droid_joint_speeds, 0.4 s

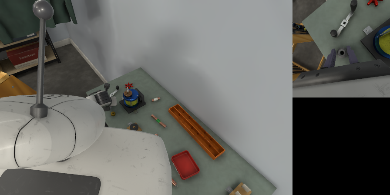R joints -84 96 89 138 118 76 -75, 672 121 23, 53 17 -83, 29 -96 -1, 35. Torso joints 562. Camera 28 -186 826, 67 8 -74, 11 -99 -1

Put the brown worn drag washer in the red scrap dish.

[0.00, 0.05, -0.12, -0.01, -0.13, 0.03, 0.03, 0.68, 0.000]
